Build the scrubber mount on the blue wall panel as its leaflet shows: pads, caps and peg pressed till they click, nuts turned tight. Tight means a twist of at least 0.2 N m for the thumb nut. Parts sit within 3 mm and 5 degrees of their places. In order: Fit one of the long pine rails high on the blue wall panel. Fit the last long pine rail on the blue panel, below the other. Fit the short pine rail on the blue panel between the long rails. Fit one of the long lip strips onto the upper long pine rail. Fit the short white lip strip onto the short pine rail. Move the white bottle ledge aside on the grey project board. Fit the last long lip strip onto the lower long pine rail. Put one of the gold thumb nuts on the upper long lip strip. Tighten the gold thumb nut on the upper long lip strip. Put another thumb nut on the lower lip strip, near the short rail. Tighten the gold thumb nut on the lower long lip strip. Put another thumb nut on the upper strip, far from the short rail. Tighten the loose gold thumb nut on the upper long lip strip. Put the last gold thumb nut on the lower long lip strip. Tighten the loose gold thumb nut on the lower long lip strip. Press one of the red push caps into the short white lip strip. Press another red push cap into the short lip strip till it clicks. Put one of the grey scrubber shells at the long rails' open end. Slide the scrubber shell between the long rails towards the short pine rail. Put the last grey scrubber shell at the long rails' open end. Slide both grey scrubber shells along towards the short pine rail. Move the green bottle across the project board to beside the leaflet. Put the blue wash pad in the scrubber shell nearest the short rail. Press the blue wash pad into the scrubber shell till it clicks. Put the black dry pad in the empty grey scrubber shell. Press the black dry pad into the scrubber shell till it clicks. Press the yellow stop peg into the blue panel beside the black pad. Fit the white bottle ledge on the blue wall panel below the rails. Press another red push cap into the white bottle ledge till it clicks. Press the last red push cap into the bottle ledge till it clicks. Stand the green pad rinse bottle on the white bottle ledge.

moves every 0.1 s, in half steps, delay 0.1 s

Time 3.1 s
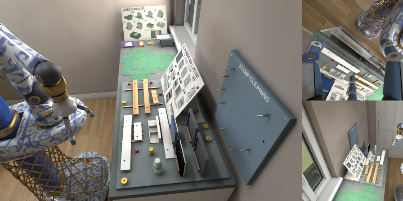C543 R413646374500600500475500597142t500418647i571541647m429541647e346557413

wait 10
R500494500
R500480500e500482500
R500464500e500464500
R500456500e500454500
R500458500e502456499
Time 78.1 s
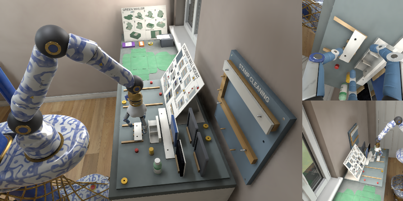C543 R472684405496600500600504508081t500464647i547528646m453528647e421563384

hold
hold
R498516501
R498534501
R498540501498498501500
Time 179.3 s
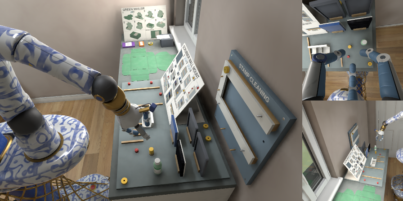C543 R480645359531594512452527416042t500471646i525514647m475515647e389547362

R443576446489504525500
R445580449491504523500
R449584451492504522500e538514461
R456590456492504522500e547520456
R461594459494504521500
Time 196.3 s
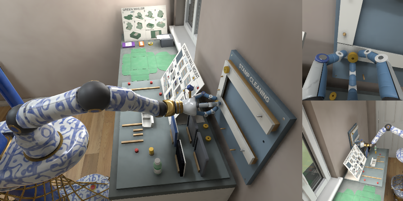C543 R561649401600500508508511401033t500476646i521512646m479512647e449593361

R498500501391500491500
R500500500393502493500
R500498500400502492500
R500498500437502495500
R500500500476502499500
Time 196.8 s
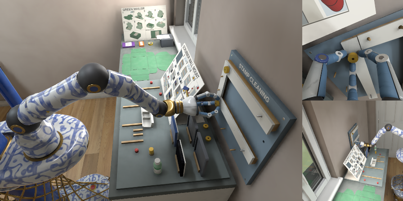C543 R561648401600500508506431428034t500475646i521513646m479512647e447588374

hold
hold
R498500501506500501500t500502500i499499500m502499500
R498500501508500501500t500504500i497498500m504498500
R500500500508500501500
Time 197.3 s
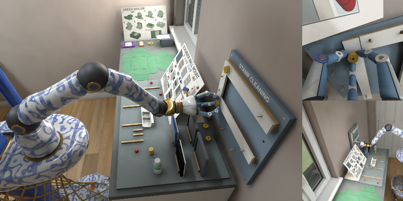C543 R561649401600501508506431428031t500477646i521512646m480511647e447588374

R500500500511500501500t500504500i497498500m504497500
R500500500542500504500t500504500i497498500m502499500
R500500500576500507500t500504501i497498501m500500499
R500498497597500508500t500504500i501500500m500500499
R499498498607500507500t500500499i498500499m502499499
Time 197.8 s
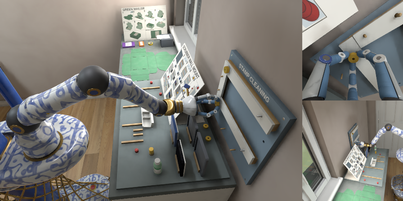C543 R561649401600501507507465407024t500482647i518510647m482510647e448589370

R502500499610498508500t500509495i487494493m513492494
R502500499610498508500t500517491i476487486m523486487
R500500500607500507500t500522488i471484480m528484481
R499498498607500507500i471485481m526485482
R499498498609498509500m525486483
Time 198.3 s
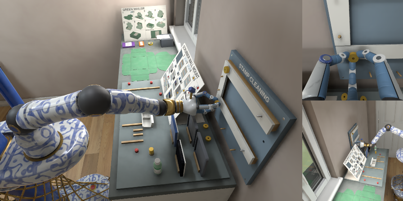C543 R561649401600501507505568426019t500484646i518509646m486508645e450599352

R499500498610498508500
R499500498610500508500m525487483
R499502498609500509500
R499502498609500509500
R499502498609500509500
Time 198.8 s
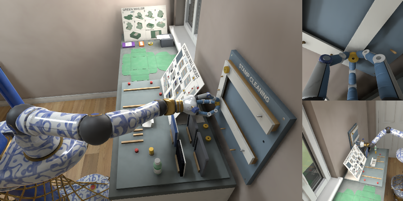C543 R561648401600502508497598518019t500484646i517509646m486507645e451616338

R499504498610500508500
R499504498602500507500
R499504498565500503500
hold
R500504500503498500500
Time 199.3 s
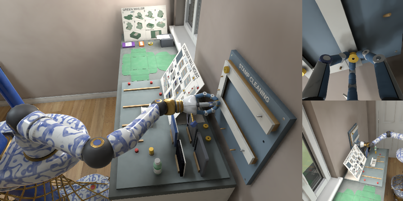C543 R561648401600501508494564577019t500484646i517509646m485507645e449632333

Ri473484481m526488483
hold
Rt500516492i479487487m521491488
R498504501494500499500t500506498i492496497m507497497
R498504501486500499500t500499500i500501500m499500500
R498504501453500497500t500499500i501501500m499500500
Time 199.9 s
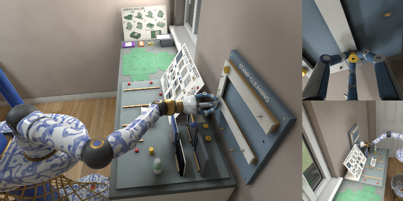C543 R561648401600501508493565576020t500483646i517510646m484508646e449632332

R500504503417500493500t500498499i502501499m500501499
R501502502397500492500t500499499m500502499
R500500500391500491500t500497499i503501500m499503499
R498500501393500493500
R498500501390502492500i501500500
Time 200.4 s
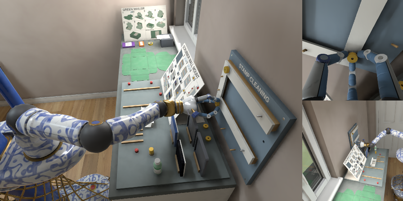C543 R561648401600500509499600506027t500478646i520511646m482510645e451617337

R500498500390502492500i501500501m498501501
R502498499390502492500t500498501i501501501m498501501
R500500500391502491500m498502501
R500500500391500491500t500498501
R500498500391500494500
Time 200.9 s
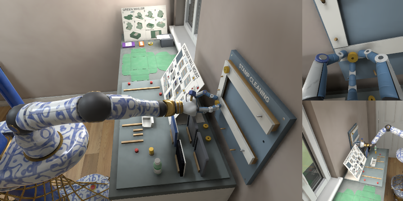C543 R561649401600500509508549413032t500476646i521512647m479512646e450597354

R500498500391502494500
R498500501391502491500
R500500500391502491500
R500500500391502491500
R500498500398502493500
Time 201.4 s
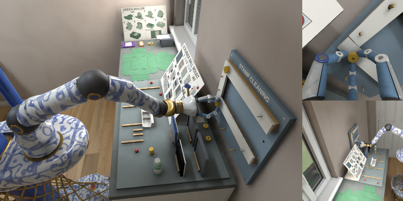C543 R561648401600500508507453412033t500475646i521512647m479512646e448589370

R500500500435502497500
R500498500476500499500
R500500500497500500500
hold
Rt500502500i498499500m502499500
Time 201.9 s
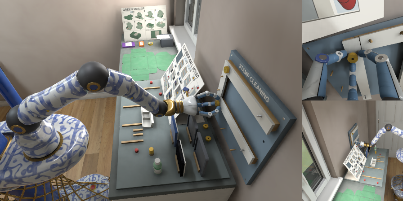C543 R561648401600501508506429430033t500475646i521512647m479512646e447588374

R499500498503500500500t500505500i496497500m503498500
R499500498506500501500m504498500
R500500500508500501500t500505500i496497500m504498500
R500500500514500501500t500505500i495498500m504498500
R500500500544500503500i499500500m499500500
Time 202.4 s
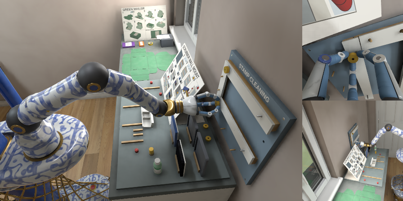C543 R561649401600501508506434425023t500481647i517510647m483511647e447588373

R500500500578500506500t500504498i494497497m505496497
R502498499597500508500t500512494i482490490m516490491
R500498497606500509500t500519489i472486482m526485483
R499500498610500511500t500521488i470486480m528484481
R499502498610498508500i470488480m527484482
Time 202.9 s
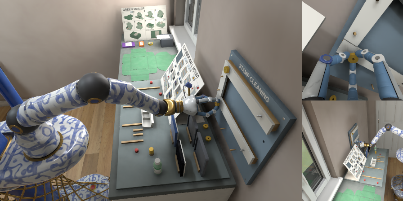C543 R561648401600501507507514401019t500484646i517506646m485510646e449593361

R499502498610498508500i470489480m526483482
R499502498611500509500i469490480m525483482
R499502498610500511500
R499502498610500508500
R499504498610498508500i468492480
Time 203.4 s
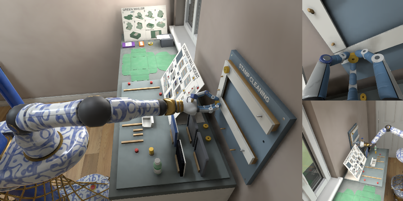C543 R561648401600501507502591459019t500484646i517505646m485510645e451605345

R497504500610498508500
R497504500611498509500
R498504501611500509500
R498504501609500509500
R498504501603498508500
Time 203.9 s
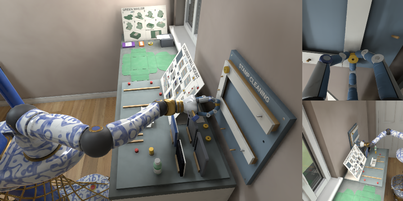C543 R561648401600501508495588546019t500484646i516507646m484509646e450621336

R498502501565498503500
R497502503526500500500
hold
Ri470491481
Rt500515492i476493487m521487488
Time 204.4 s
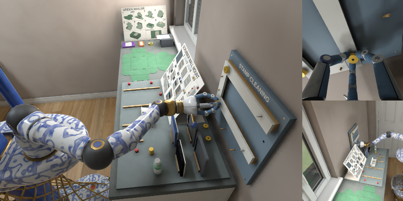C543 R561648401600501508494564577019t500484645i516507646m484509646e449633332

R498500504496500501500t500505498i491497497m508495497
R498500504487500500500t500499500i501500500m500501500e501480504
R498502504453498497500t500499500m499501500
R498502504417498493500t500499499i501501499
R498500504397500492500t500499499i502501499m499501499
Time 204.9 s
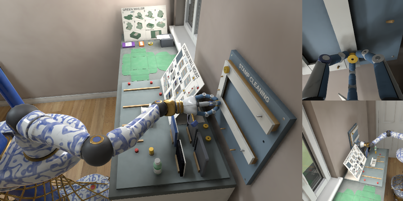C543 R561648401600501509495585553024t500480646i517508646m482510646e450625334

R500500503391500491500t500497499i504503500m497502500
R501500502390502492500t500496500i505504500m496503500
R500498500389502491500t500495501m498502501
R500498500390502492500t500497501i501502501
R500498500390502492500
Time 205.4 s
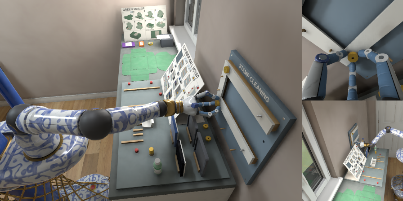C543 R561649401600500508503590456034t500475647i522512646m479512647e451605345

R500498500393500493500
R500500500393500493500
R499500498391502491500
R500500500391502491500
R500500500393502493500
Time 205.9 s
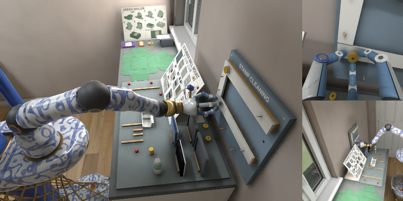C543 R561649401600500509508521403034t500475647i522512647m479512647e450595357

R500498500393502493500
R500498500391502491500m499500500
R500498500398502493500
R500500500435502497500
R500500500476500499500
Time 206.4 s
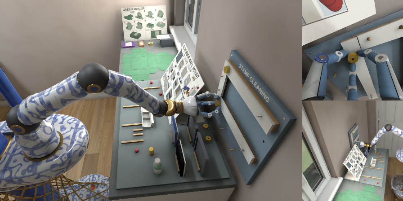C543 R561648401600501508506431428034t500475647i522512647m478512647e447588374

hold
hold
R498500501504500499500t500503500i497498500m503499500
R498500501507500499500t500505500i495497500m505497500
R499500498508500501500t500505500i495497500
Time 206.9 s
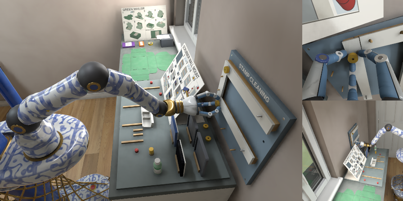C543 R561649401600500508506431428030t500477647i520511647m480511647e447588374

R499498498513500503500t500505500i495497500m505497500
R500500500542500504500t500505500i499500500m505497500
R500500500576500507500t500505500i499500499m501500499
R500500500597500508500t500504498i492496496m507495496
R500498500606500509500t500512494i480489489m517489490
